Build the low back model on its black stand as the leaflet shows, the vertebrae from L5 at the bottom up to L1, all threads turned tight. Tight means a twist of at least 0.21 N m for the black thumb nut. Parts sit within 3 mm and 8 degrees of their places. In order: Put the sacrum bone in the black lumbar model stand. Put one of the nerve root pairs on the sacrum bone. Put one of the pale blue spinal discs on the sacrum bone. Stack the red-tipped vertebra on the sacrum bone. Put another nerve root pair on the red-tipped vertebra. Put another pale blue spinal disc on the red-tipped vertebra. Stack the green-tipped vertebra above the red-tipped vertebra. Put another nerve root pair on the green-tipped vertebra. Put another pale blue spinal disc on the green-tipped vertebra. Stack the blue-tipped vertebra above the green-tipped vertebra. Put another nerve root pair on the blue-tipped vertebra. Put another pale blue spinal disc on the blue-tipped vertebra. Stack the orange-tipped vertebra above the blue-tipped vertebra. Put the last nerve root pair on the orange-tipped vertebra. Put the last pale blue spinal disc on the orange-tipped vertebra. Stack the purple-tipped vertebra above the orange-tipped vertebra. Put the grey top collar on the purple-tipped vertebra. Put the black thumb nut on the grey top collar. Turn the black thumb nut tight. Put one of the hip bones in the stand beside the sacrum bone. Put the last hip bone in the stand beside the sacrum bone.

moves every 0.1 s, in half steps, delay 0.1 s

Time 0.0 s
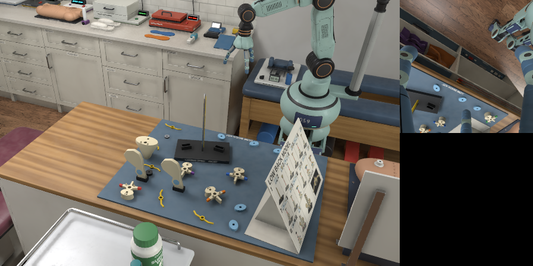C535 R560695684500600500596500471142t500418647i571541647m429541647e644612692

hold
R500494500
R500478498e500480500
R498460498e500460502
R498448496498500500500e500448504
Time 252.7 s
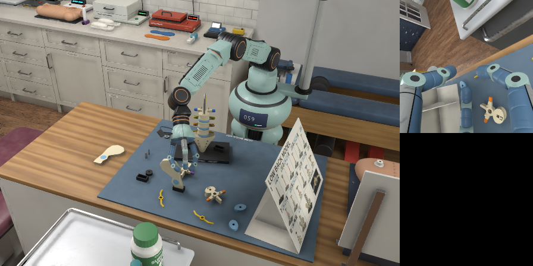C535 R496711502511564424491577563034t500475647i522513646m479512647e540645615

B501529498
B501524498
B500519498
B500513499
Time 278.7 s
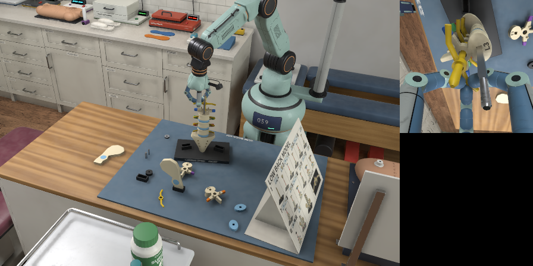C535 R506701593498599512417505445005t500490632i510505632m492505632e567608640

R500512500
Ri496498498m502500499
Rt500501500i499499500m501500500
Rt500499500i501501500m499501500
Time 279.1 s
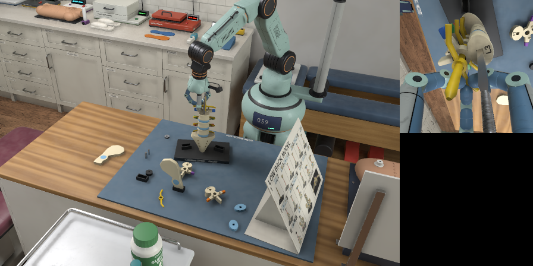C535 R506703593498599511417505445005t500490632i510505632m491505632e567608640

Rt500497500i503502500m497502500
Rt500496500i503502500m496502500
Rm497502500
Rt500498500i501501500m498501500
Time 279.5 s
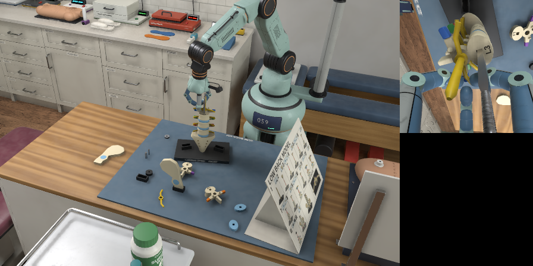C535 R506703593498599511417504445012t500486632i513507632m489507632e567608640

Rt500498500m498501500
hold
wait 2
R501500494500480500500
R499500490500460500500
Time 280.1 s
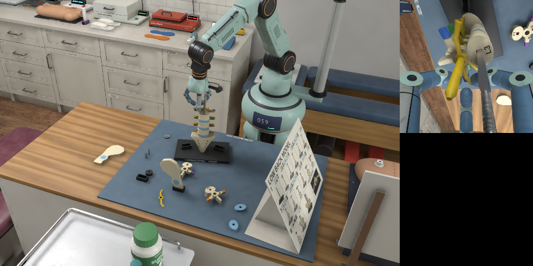C535 R506703593498599511418505443016t500484632i514507632m486508632e567608640

R499500492500468500500
hold
hold
hold
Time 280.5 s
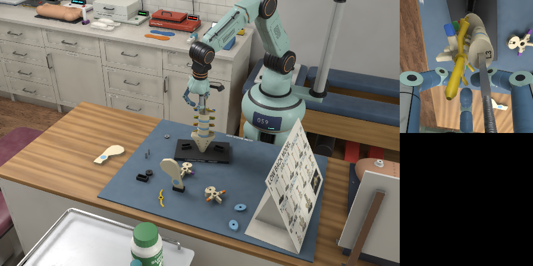C535 R505703591496599511429505429016t500484632i514507632m486508632e567608639

R503500492500476500500
R503500488500454500500
R501500492500466500500
hold
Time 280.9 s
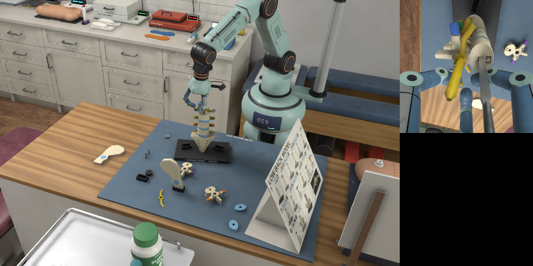C535 R506703590494599510445505417016t500484632i514507632m486508632e568608639

R500500498500498500500
R500500500
R500496500
R500482500
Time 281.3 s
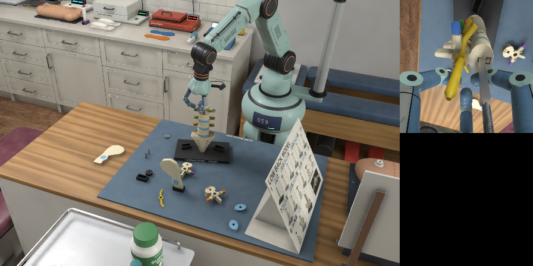C535 R506703590494599510447505415016t500484632i514507632m486508632e568608639

R500464500
R502448500
R500440500500500502500
R500436498
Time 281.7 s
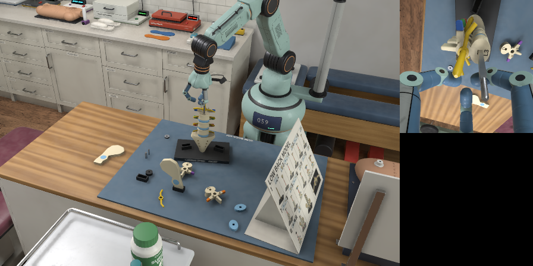C535 R506694589493599509447504415016t500484632i514507632m486508632e570607641

R498436498
R493448493
R487462491
R491480491
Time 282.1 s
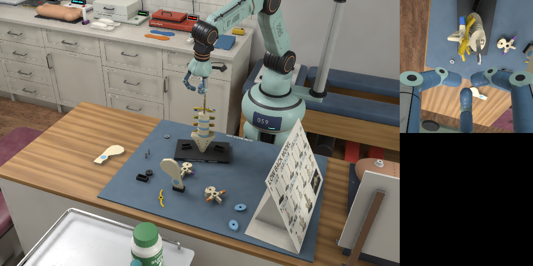C535 R505682588492599509447504415016t500484632i514507632m486508632e571605642

hold
R500500500
hold
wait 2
Rt500497503i502502503m498502503
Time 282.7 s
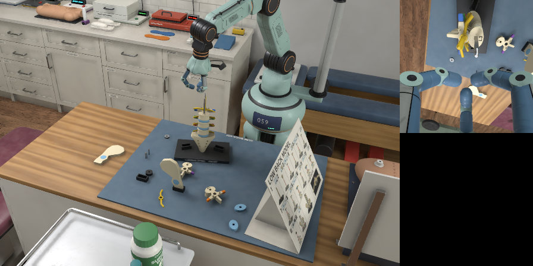C535 R504680588493599510447504415016t500484632i514507632m486508632e570606641

Rt500484512i514509512m486508512
Rt500463516i535521517m465520517
Rt500446511i545526512m455526512
Rt500456503i540523503m460523503
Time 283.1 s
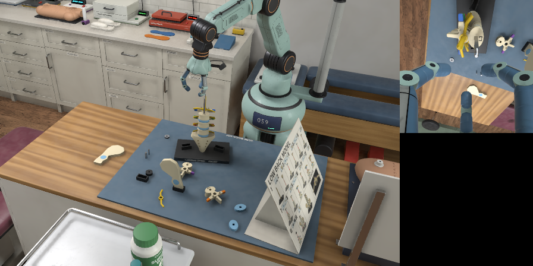C535 R504680588493599510447504415069t500457647i536521648m464521648e570606641

Rt500471497i526515497m474515497
hold
hold
Ri502501499m498501499
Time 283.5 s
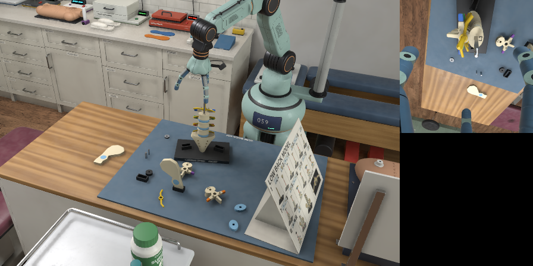C535 R504680588493599510447504415142t500419647i569540647m431540647e570606641

hold
R505506492500506500500t500513501i490494500m510494500
R514514479498516502500t500514500i490494500
R526524463494528501500t500511500i491495500m509495500
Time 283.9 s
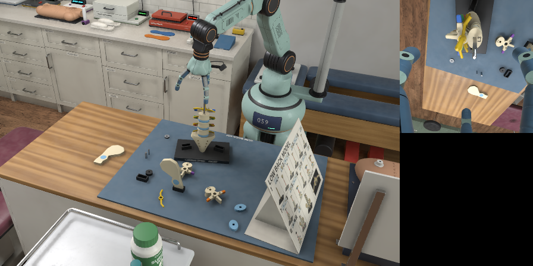C535 R505681587493599510444504417133t500426647i565537647m435537647e570606641

R540534446490542503500t500506499i492495499m509495499
R544542432490552503500t500504500i491495500m509495500
R543546420488558501500t500505500i491495500m509495500
R537546414488560501500t500506500i490494500m510494500
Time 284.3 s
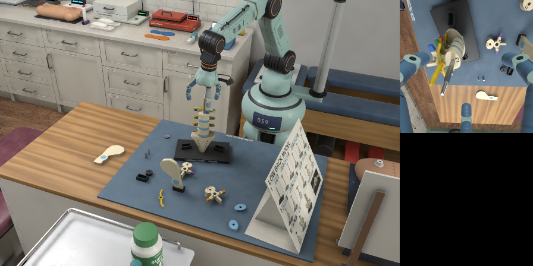C535 R513689574493600506420498440110t500435647i554531647m447531647e572608637

R532546413488560499500t500507500i490494500m510494500
R528546412488558499500t500508500i490494500m510494500
R524548412488558497500t500508500i491495500m508495500
R522550412488556497500t500508500i496498500m504498500
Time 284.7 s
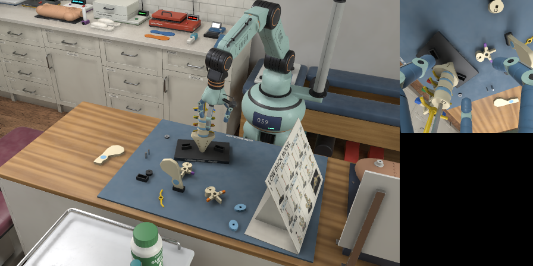C535 R520699555495600500402495481086t500444647i542524647m458524647e571615626

R520550412490556497500t500508500i497498500m503498500
R520552412490554495500t500509500
R521554416490552495500t500501500i494496499m506497499
R525556418491554493500t500504500i499500500m501500500
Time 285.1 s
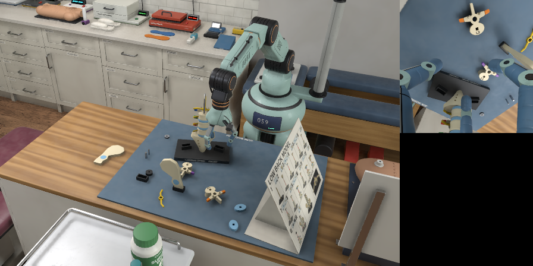C535 R524710536497600496403498522073t500455647i538522647m462522647e568628614

R527558420491554493500t500504499i496498499m504498499
R532562423491554493500t500503500i502501500m498501500
R536564427491554491500
R540566432493554491500
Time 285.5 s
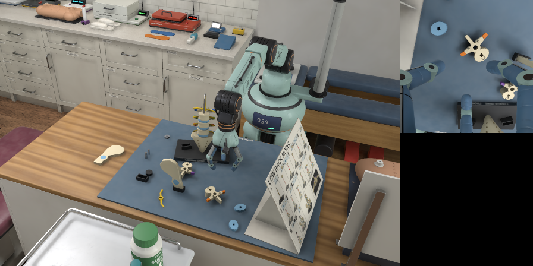C535 R531723519500600491420505559068t500457646i536521646m464521646e568643603

R545568436493554489500
R549566441493552489500
R548564447495550489500
R543556456495544489500
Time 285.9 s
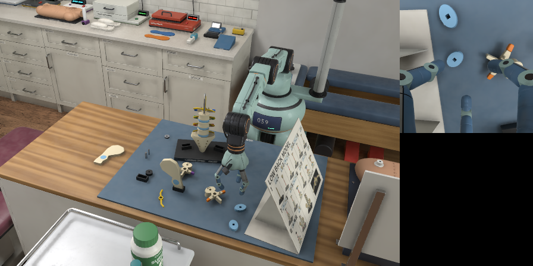C535 R541737505503599486450513586070t500457647i537521646m463521646e571660594

R533542469497532492500
R522526482497520494500
R509512493498508498500
hold
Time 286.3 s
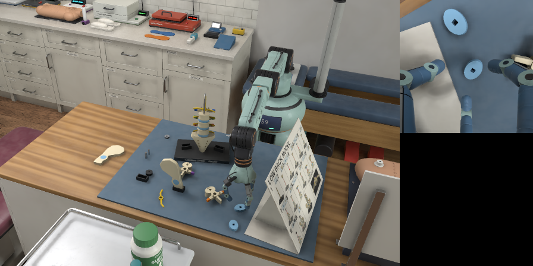C535 R547745499505599484470517594070t500457647i537521646m463521646e574672591

hold
hold
hold
R500516498
R502532496
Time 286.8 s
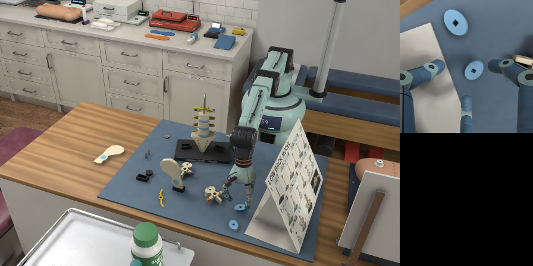C535 R547745499505599484470517594070t500457647i537521646m463521646e574672591

R503538494
R503532494
R503530494
R500526496
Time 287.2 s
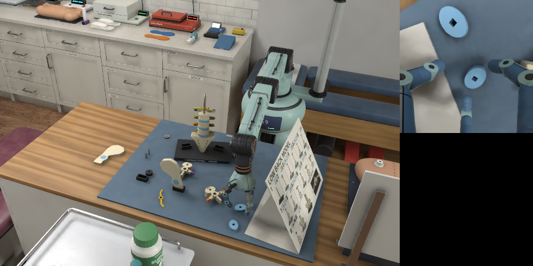C535 R548753498505599484470517594070t500457647i537521646m463521646e574680590

R500516498
hold
hold
Rt500506500i495497500m505497500
Rt500512500i490494500m510494500
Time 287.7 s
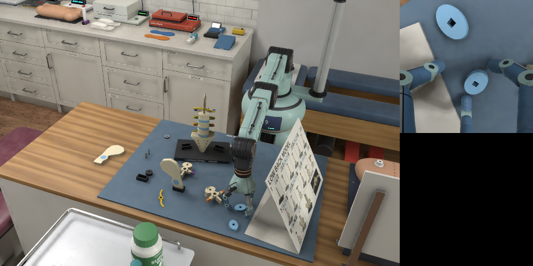C535 R548756498505599484470517594070t500457647i537521646m463521646e574686590

Rt500512500i490494500m510494500
Ri490495500m510494500
Rt500502499i496498499m504498499
Rt500504498i493497497m507497497
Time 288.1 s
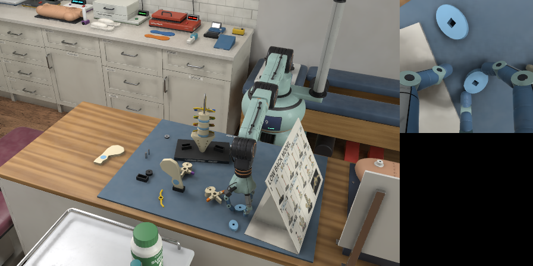C535 R548756498505599484470517594049t500469647i529516647m471516647e574686590

R500502500i492497497m508497497
hold
Ri493498498m507499498
hold
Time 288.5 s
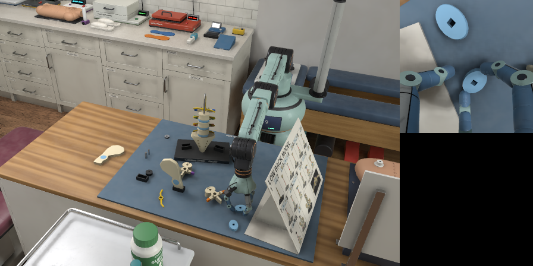C535 R548756498505599484470517594045t500473645i529514646m471513646e574686590

hold
hold
hold
hold
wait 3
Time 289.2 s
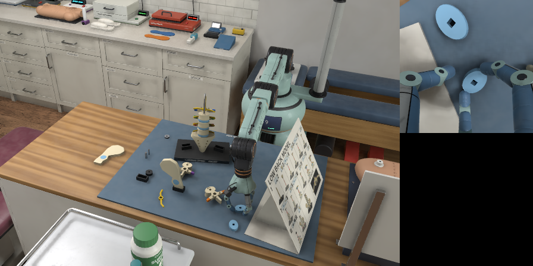C535 R548756498505599484470517594045t500473645i529514646m471513646e574686590

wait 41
R500478500
R498456502
R485432506500502500500
R470422515500504498500
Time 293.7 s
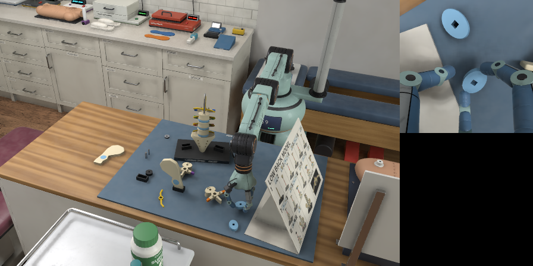C535 R548749498505599484470517594045t500473645i529514646m471513646e574681590

R453414529500506498500
R437412543500510500500
R432410553500510500500
R435412559502510500500
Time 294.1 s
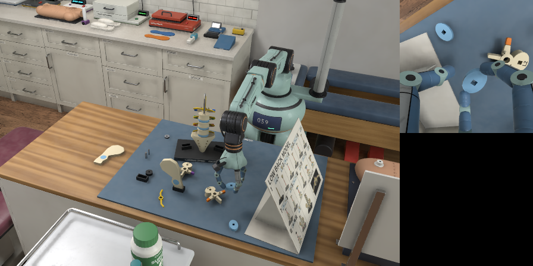C535 R536731505504598483476518595045t500473645i529514646m471513646e569664594

R439412564502510500500
R446414569502510500500
R450416575500510500500
R455418582500510500500
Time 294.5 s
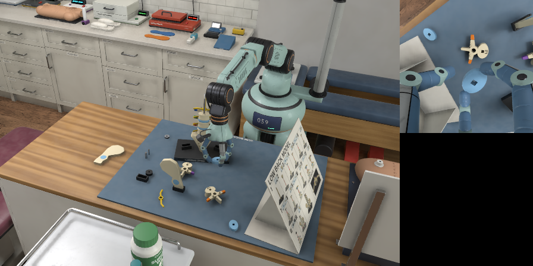C535 R524712519503598483483518597045t500473645i529514646m471513646e565644604

R460418588502510500500
R466422591502512500500
R472426594502512500500
R479430598502510500500
